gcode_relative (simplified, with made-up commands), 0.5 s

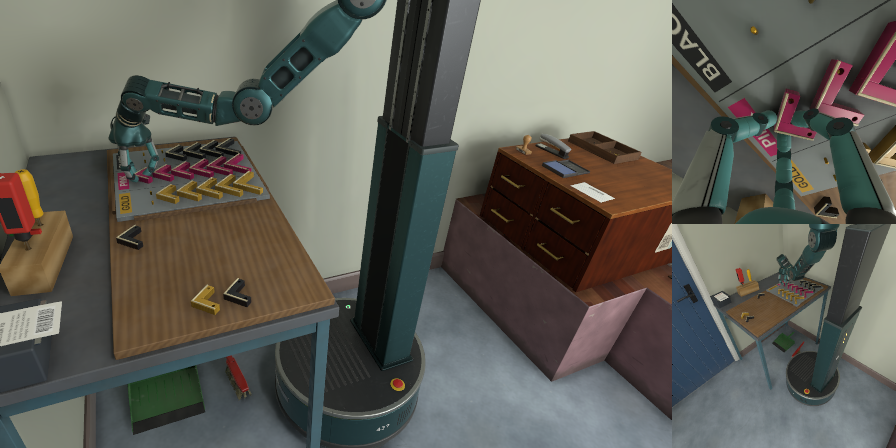R 578 -242 906, 0 0 -100, -52 86 0, 20, tips 0 -19 152, 16 9 152, -16 9 153. Base. Camera 559 945 1487, -37 -75 -55, -91 40 6

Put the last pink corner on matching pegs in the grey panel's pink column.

G91 G1 X-0.3 Y1.0 Z16.6 A0.0 B0.0 C0.0 S33.2
M100 (thumb) 0.0 -4.0 0.1
M100 (index) 6.9 4.7 0.2
M100 (middle) -4.8 2.0 -0.1
